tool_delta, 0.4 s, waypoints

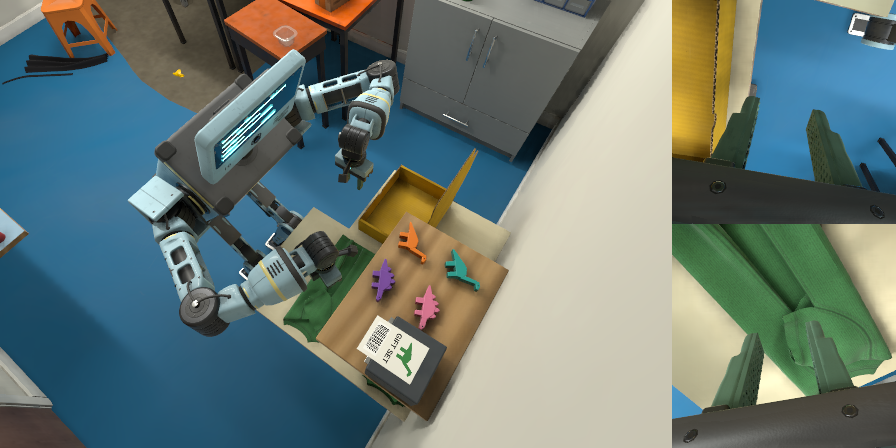R -65 1068 379, 1 100 0, 55 0 -83, 36. L 23 1035 693, 0 100 0, -80 0 59, 40. Base. Camera 1936, -3 89 46, 100 3 0

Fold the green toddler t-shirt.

R543484511500500540500 L500500500
